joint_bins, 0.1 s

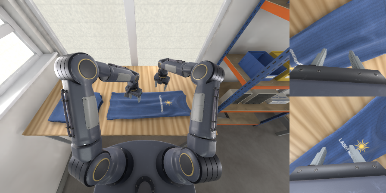R joints -4 58 9 66 -30 66 -127, 594 -129 115, -4 0 -100, -49 -87 2, 67. L joints -19 47 -2 94 -23 50 5, 480 76 114, -3 1 -100, 48 88 -1, 65. Torso joints 550. Base. Head 0 54. Camera 47 0 754, 58 0 -82, 0 -100 0

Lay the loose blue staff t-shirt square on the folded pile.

125 131 131 129 125 127 121 155 119 130 125 131 131 124 146 159 128 128 128 128 128 128
